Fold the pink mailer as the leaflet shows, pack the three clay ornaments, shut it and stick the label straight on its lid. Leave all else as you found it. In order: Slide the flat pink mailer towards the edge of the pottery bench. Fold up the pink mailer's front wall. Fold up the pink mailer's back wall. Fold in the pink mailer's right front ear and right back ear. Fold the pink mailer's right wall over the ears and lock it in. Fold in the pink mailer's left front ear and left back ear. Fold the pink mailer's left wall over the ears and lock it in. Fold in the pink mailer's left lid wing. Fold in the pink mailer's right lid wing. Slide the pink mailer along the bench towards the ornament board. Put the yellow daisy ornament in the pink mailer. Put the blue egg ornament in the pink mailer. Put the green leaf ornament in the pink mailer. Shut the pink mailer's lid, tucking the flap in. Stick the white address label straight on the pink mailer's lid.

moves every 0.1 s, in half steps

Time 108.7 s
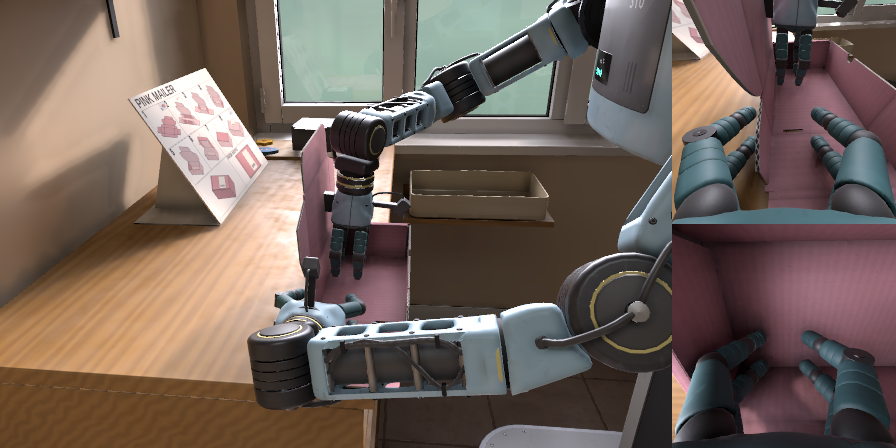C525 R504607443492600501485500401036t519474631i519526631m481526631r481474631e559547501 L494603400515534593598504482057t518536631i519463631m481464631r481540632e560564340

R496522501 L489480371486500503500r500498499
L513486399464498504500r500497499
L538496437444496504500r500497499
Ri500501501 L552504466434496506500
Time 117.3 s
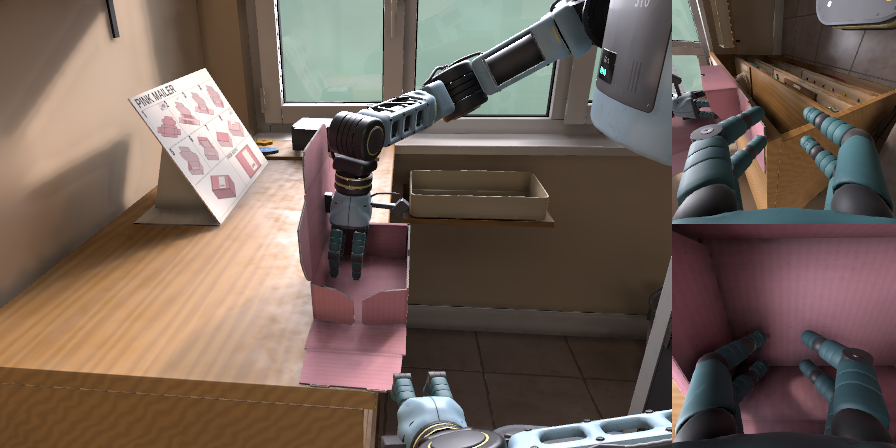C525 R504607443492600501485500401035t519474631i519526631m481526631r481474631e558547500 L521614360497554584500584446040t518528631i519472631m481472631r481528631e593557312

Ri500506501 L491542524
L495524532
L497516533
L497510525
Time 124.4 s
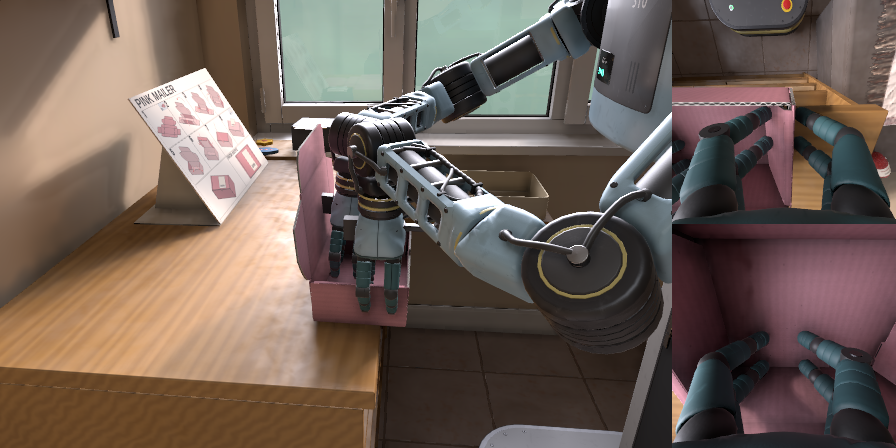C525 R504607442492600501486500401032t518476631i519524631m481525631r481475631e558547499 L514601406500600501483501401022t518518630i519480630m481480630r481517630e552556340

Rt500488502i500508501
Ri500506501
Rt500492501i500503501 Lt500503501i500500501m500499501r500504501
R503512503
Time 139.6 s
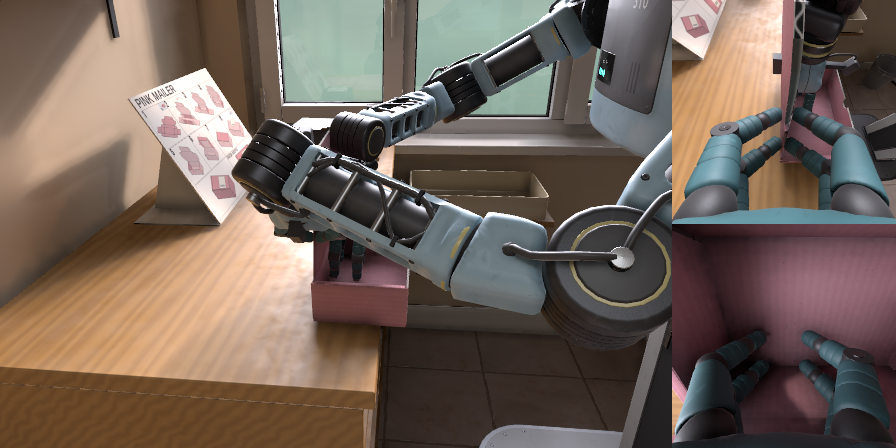C525 R504607442492600501485500401036t519474631i519526631m481526631r481474631e558547500 L493575414513564576599500483008t519515629i519492629m481491629r481507627e551552334

Li500503499m500505498
Lr500494497
hold
L500500502
Lt500498499i500502499r500494497
hold
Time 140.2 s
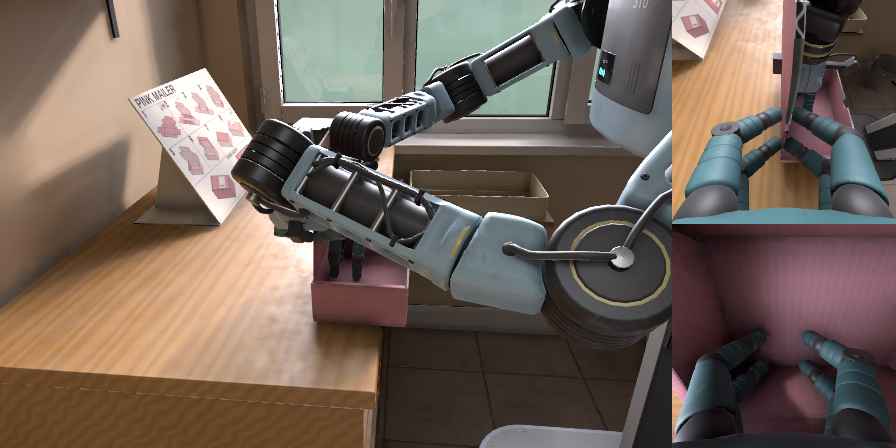C525 R504607442492600501485500401036t519474631i519526631m481526631r481474631e559547500 L493575414513564576599500483007t519514629i519492629m481491629r481507627e550552334

Lr500493497
hold
Rt500490502
Rt500492502i500508501 Lr500493496
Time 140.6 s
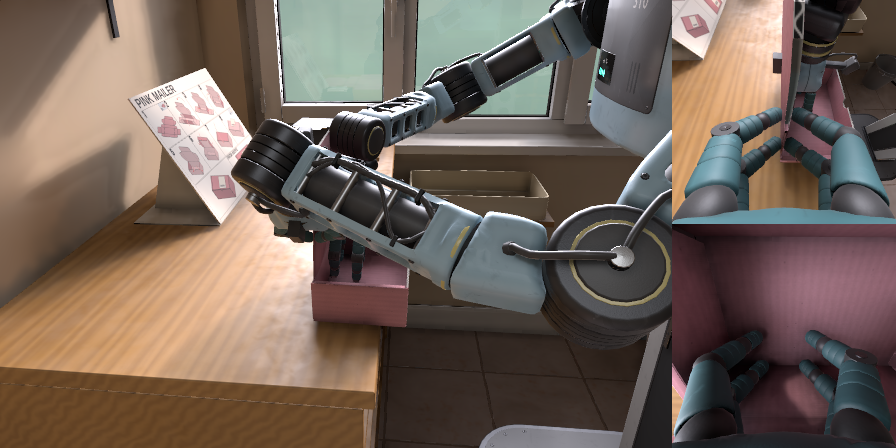C525 R504607443492600501485500401045t519470632i519531632m481526631r481474631e558547500 L493575414513564576599500483007t519514629i519491629m481491629r481507627e550552334

Ri500506501
Rt500495501i500504501 Lt500499500i500502500m500503499r500495498
Rt500498501i500501501 Lt500499500i500501500m500501500r500499500
Rt500500501i500499500 Lt500501500i500499500m500499500r500501500
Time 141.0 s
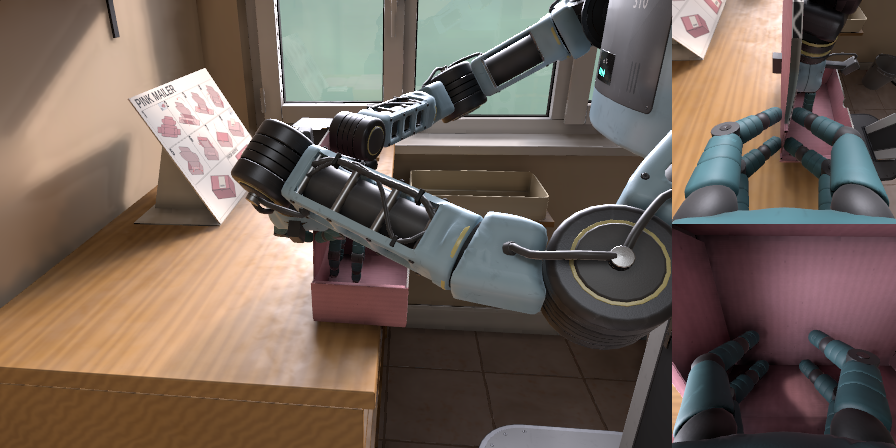C525 R504607443492600502486500401051t518466632i519534632m481526631r481474631e558547499 L493575414513564576599500483008t519515629i519491629m481490629r481507627e551552334

Rt500502500i500497500 Lt500503500i500497500m500497500r500503500
Rt500504500i500496500 Lt500506500i500493500m500493500r500507500
Rt500505500i500494500 Lt500512501i500484501m500485501r500515502
Rt500506500i500493500 Lt500513501i500482501m500485501r500515503
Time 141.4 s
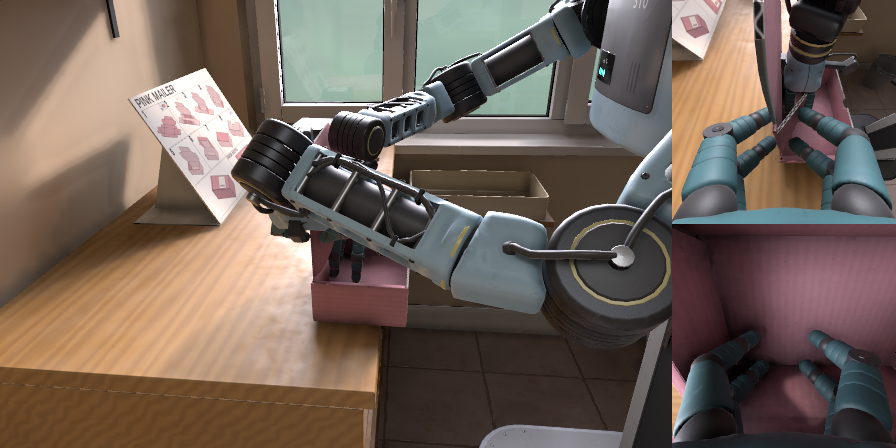C525 R504607443492600501486500401051t518467632i519534632m481526631r481474631e558547500 L493575414513564576599500483027t519524630i519481630m481481630r481516628e551552334

Rt500508500i500491500 Lt500512501i500488501m500490501
Rt500509499i500489499 Lt500508501i500496501m500496501r500507502
Rt500510499i500488499
Rt501511499i500486499
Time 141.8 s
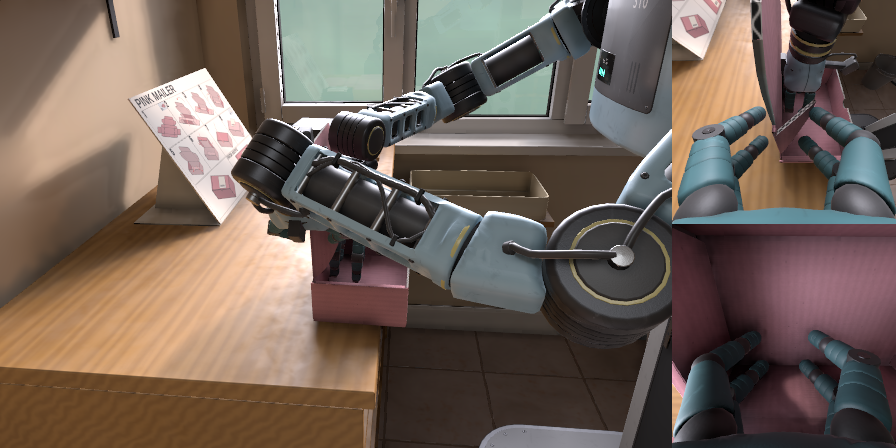C525 R504607443492600501486500401047t518470631i519533632m481526631r481474631e558547500 L493575414513564576599500483045t518534631i519474631m481474631r481525631e550552334

Rt501511499i500485499 Lt500499500
Rt501510499i500486498 Lt500498500
Ri500486498 Lt500497500
Lt500496500
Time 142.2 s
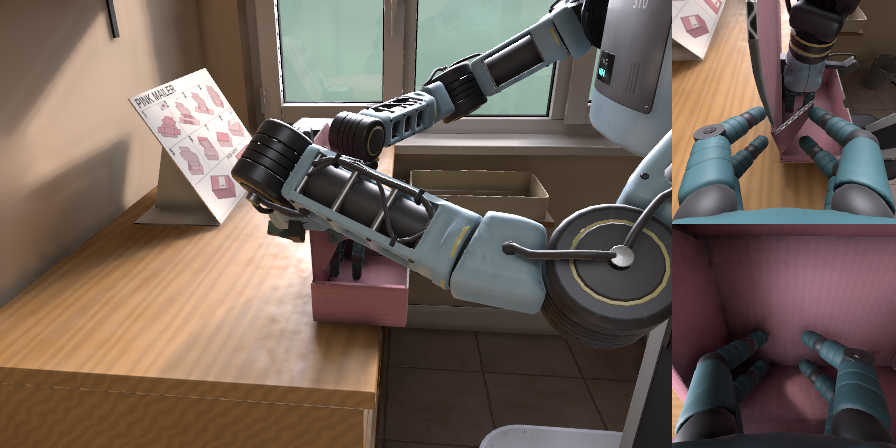C525 R504607443492600501486500401031t519477630i519524631m481526631r481474631e559547500 L493575414513564576599500483043t519533631i519474631m481474631r481525631e550552334

Rt500504500i500490499 Lt500496500
Lt500496500
Rt499501501i500496500 Lt500496500
Rt499499501i500498500
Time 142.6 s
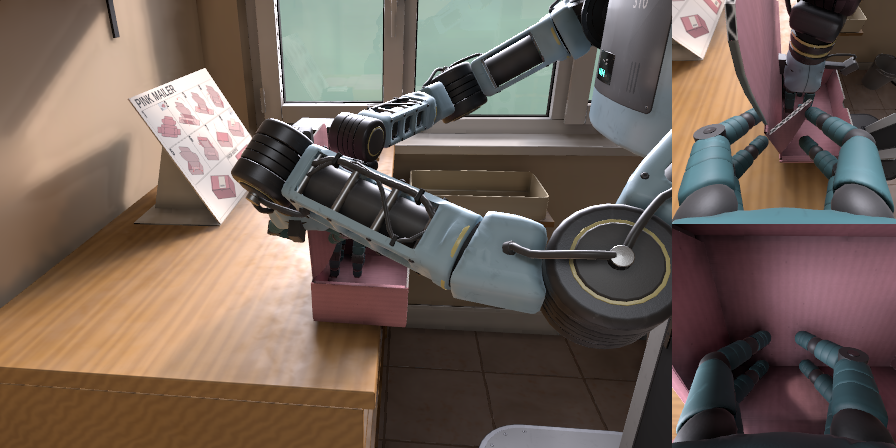C525 R504607443492600501486500401023t519479630i519519630m481526631r481474631e559547500 L493575414513564576599500483039t519529631i519474631m481474631r481525631e551552334

Rt499498502i500500501 Lt500497500
Rt499497502i500502501
Rt499496502i500503501
Rt499495502i500504502
Rt499493502i500506502
Rt499492502i500507502
Rt499492502i500509502 Lt500500499
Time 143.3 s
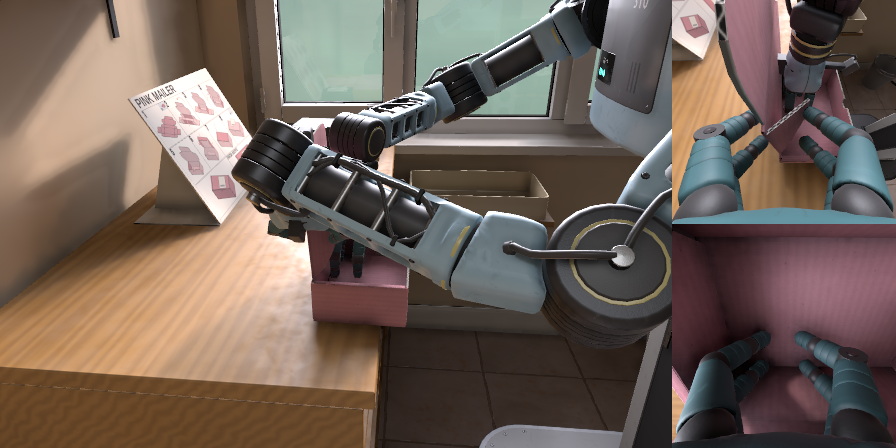C525 R504607443492600501485500401024t519479630i519519630m481526631r481474631e559547500 L493575414513564576599500483038t519527631i519474631m481474631r481525631e550552334

Rt499491502i500510502
Rt499490502i500512502
Rt499489502i500513502
Rt499488502i500514502
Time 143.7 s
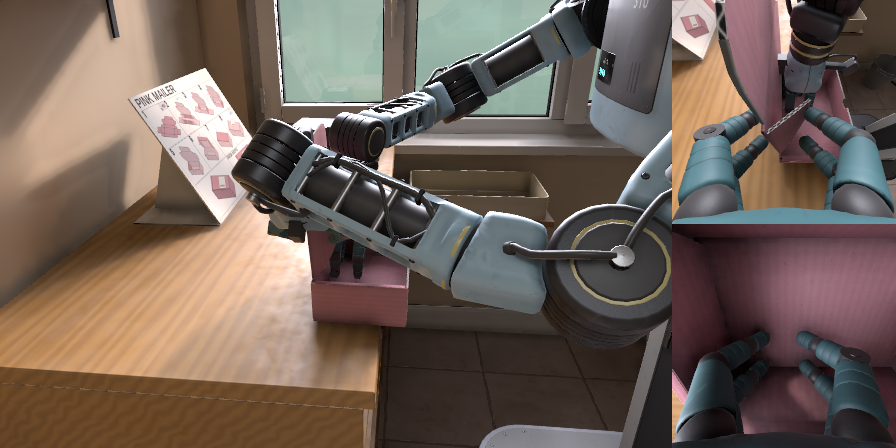C525 R504607442492600501485500401027t518478630i519521630m481526631r481474631e558547500 L493575414513564576599500483038t519528631i519474631m481474631r481525631e550552334

Rt499488503i500514503 Lt500500501
Rt500487503i500514503
Rt500488503
Rt500488502i500512502
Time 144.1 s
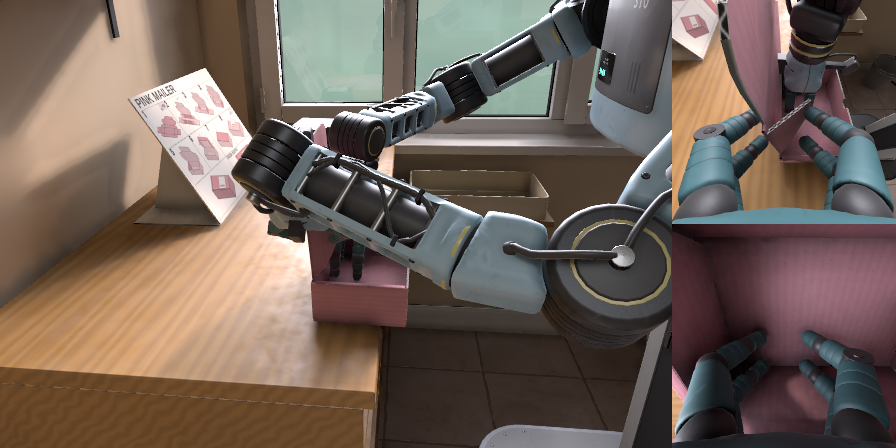C525 R504607442492600501485500401036t518474631i519526631m481526631r481474631e558547500 L493575414513564576599500483039t519529631i519474631m481474631r481525631e550552334

Rt500489502
hold
Rt500492502
Ri500507501
Rt500494501 L501502494
Ri500505501 L502502479t501499499
